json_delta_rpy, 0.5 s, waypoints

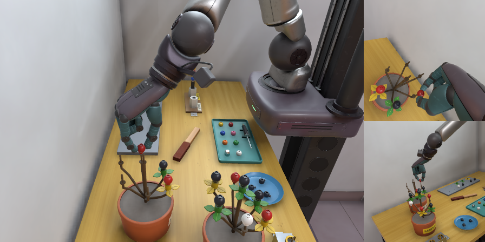R 454 344 178, 0 0 -100, 91 42 0, 5, tips 15 32 124, 16 58 125, 7 45 63, -10 43 56, -22 42 51. Camera 382 782 522, -2 -84 -54, -100 0 3

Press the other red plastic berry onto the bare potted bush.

{"arm": {"position": {"x": 1.4, "y": -0.1, "z": -9.3}, "rotation": {"roll": -1.3, "pitch": 2.3, "yaw": 0.5}, "grip": 0.00, "thumb": {"thumb_x": 1.6, "thumb_y": 12.9, "thumb_z": -4.0}, "index": {"index_x": 1.7, "index_y": -11.5, "index_z": -4.1}, "middle": {"middle_x": -0.1, "middle_y": 0.1, "middle_z": 0.0}, "ring": {"ring_x": -0.5, "ring_y": -0.5, "ring_z": 0.5}, "little": {"little_x": 0.5, "little_y": -0.5, "little_z": 0.3}}}
